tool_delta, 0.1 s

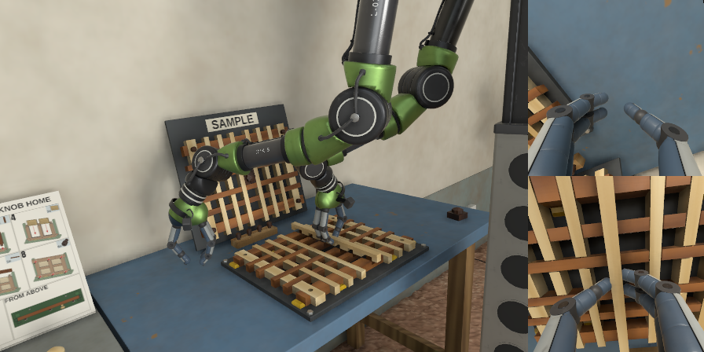R 151 439 975, 0 100 -1, -80 -1 -61, 10, tips 0 -13 145, 12 14 146, -12 15 146. L -199 406 839, 0 100 0, -100 0 -5, 21, tips 0 20 145, 12 -19 147, -12 -19 146. Base. Camera 494, -2 25 97, 100 8 0

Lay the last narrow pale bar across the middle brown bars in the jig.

R500500512499500501490t500515493i500487495m500488495 L500500500500500500499t500500500i500501500m500501500 B500500500
